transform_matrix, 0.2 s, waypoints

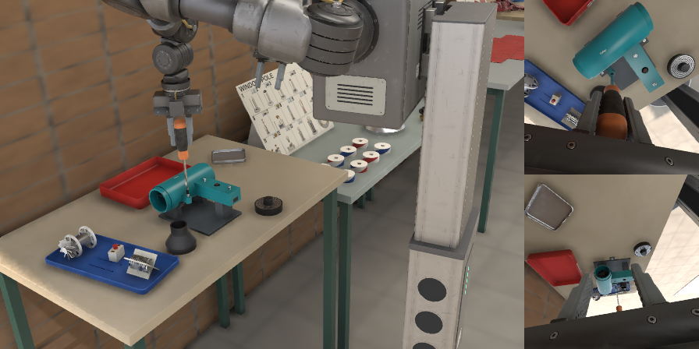R 471 -311 259, 0 53 -85, -100 0 0, 54. L 509 94 237, 1 1 -100, -88 -48 -1, 29. Base. Camera -284 1199 791, 42 -80 -44, -90 -44 -4
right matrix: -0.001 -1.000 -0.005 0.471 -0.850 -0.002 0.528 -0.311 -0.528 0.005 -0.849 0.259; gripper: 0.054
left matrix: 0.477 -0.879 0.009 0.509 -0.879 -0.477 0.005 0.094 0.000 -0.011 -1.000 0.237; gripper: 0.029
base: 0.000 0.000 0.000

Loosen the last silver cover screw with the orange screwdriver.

right matrix: -0.002 -1.000 -0.004 0.471 -0.850 -0.001 0.528 -0.311 -0.528 0.004 -0.850 0.259
left matrix: 0.859 -0.512 0.009 0.510 -0.512 -0.859 0.007 0.095 0.004 -0.011 -1.000 0.235; gripper: 0.000
